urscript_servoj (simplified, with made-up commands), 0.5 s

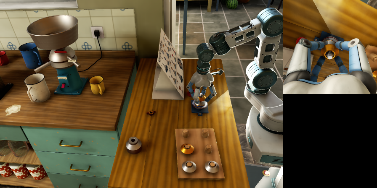R joints 62 -74 -3 127 0 57 -58, 410 -91 933, 0 0 -100, 34 94 0, 54, tips 0 -37 157, 36 0 157, 0 36 157, -36 0 157. Torso joints 547. Base. Camera 441 922 1769, 21 -75 -63, -97 -22 -7
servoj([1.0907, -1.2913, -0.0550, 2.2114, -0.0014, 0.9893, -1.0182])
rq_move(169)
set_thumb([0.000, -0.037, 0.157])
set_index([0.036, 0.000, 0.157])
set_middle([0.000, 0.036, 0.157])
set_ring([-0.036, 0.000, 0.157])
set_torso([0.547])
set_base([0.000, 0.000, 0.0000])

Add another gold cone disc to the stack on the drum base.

servoj([1.0891, -1.2884, -0.0045, 2.2629, -0.0008, 0.8856, -1.0196])
rq_move(166)
set_thumb([0.000, -0.039, 0.157])
set_index([0.039, 0.000, 0.157])
set_middle([0.000, 0.038, 0.157])
set_ring([-0.038, 0.000, 0.157])
set_base([0.000, 0.000, -0.0004])
